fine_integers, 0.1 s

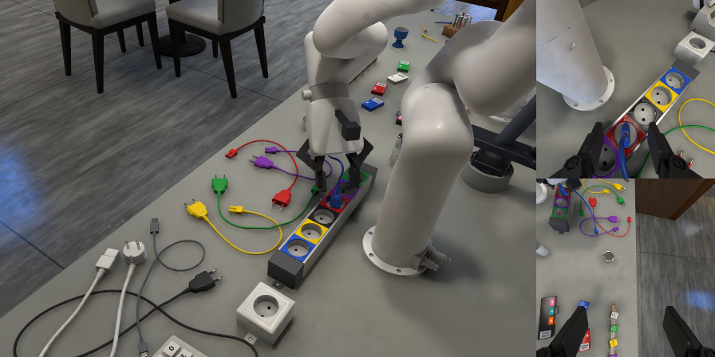R 441 -67 279, 15 52 -84, 97 9 23, 89. L 206 325 95, -50 41 -76, 64 77 -1, 56. Camera -61 905 627, 45 -61 -65, -78 -63 4
44127,-6652,27939,-18283,-21350,-7541,8898,20627,32547,9535,-8392,-23078,-3019,5622

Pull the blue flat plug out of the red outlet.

44139,-6648,27945,-18274,-21351,-7535,8898,20584,32568,7663,-8465,-23166,-3059,4032
